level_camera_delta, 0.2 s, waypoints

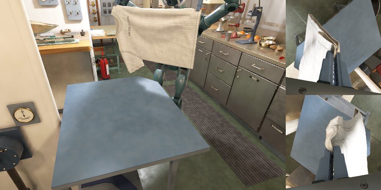R -200 109 1481, -20 92 -33, 47 39 79, 4. L 333 108 1162, -21 92 -34, -48 -40 -78, 4. Base. Camera 1490, 0 52 85, 100 0 0

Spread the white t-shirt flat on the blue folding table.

R499500500500500500502 L500500500500500500496 B499508493
